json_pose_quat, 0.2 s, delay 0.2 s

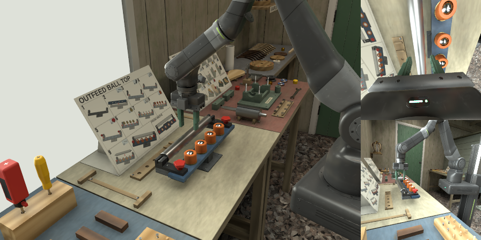R 582 89 133, 0 0 -100, -97 -23 0, 48. Base. Camera -100 785 633, 65 -62 -44, -71 -70 -4
{"arm": {"position": [0.582, 0.089, 0.133], "rotation": [0.000, 0.785, -0.620, 0.000], "gripper": 0.048}, "base": [0.000, 0.000, 0.000]}

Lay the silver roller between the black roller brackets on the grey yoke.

{"arm": {"position": [0.556, 0.082, 0.200], "rotation": [0.001, 0.786, -0.619, 0.000]}}
